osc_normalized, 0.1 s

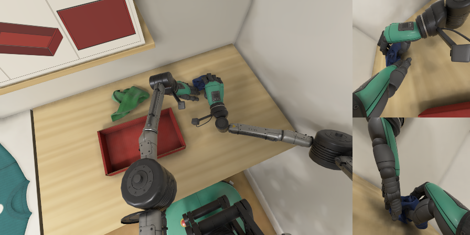R 649 -179 46, 80 -19 -58, 57 -11 82, 18, tips 16 31 124, 21 64 125, 4 63 125, -13 58 122, -28 60 109. L 614 -44 7, -3 17 -99, -20 96 17, 30, tips 56 -104 74, 26 -143 97, 5 -155 100, -17 -142 101, -39 -121 88. Base. Camera 300 103 676, 35 -14 -93, -38 -93 0

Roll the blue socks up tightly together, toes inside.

[0.024, -0.006, 0.004, 0.000, 0.000, 0.000, 0.66, 0.000, 0.000, 0.000, 0.000, 0.000, 0.000, 0.000, 0.000, 0.000, 0.000, 0.000, 0.000, 0.000, 0.000, 0.000, 0.000, 0.000, 0.000, 0.000, 0.000, 0.000, 0.41, 0.000, 0.000, 0.000, 0.000, 0.000, 0.000, -0.005, 0.002, 0.006, 0.000, 0.000, 0.000, 0.000, 0.000, 0.000, 0.000, 0.000, 0.000]
